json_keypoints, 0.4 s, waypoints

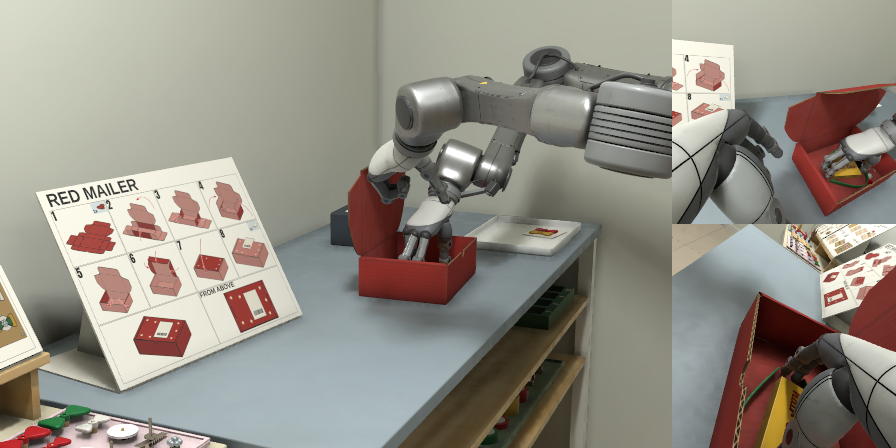R 605 -21 782, 0 0 -100, 41 91 0, 97, tips 9 -7 134, 26 107 135, 7 106 135, -11 44 70. L 575 234 982, -25 -62 -75, -97 23 13, 58, tips 10 0 134, 16 -102 135, 7 -47 80, -11 -43 71. Camera 222 1728 1259, 30 -93 -21, -95 -31 0
{"right": {"points": [605.8, -20.4, 901.7, 581.1, -73.8, 781.9, 629.6, 32.7, 781.6], "thumb": [9.2, -6.6, 133.8], "index": [25.5, 106.8, 135.2], "middle": [7.1, 106.3, 135.5], "ring": [-10.9, 43.5, 69.8]}, "left": {"points": [604.9, 307.7, 1071.3, 537.9, 242.5, 986.7, 613.1, 224.7, 976.7], "thumb": [10.3, -0.1, 134.1], "index": [16.1, -101.5, 135.4], "middle": [6.9, -47.0, 80.2], "ring": [-10.7, -43.3, 71.4]}}

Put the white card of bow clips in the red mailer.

{"right": {"points": [605.6, -32.9, 978.3, 581.3, -85.5, 858.4, 629.1, 19.7, 858.2], "thumb": [9.2, -5.6, 133.8], "index": [25.5, 106.4, 135.3], "middle": [7.0, 106.5, 135.5], "ring": [-10.9, 43.6, 70.8]}, "left": {"points": [604.8, 307.5, 1071.4, 538.3, 242.2, 986.6, 612.7, 224.6, 976.8], "thumb": [10.4, -0.4, 134.0], "index": [16.5, -100.8, 135.4], "middle": [6.9, -47.0, 80.3]}}
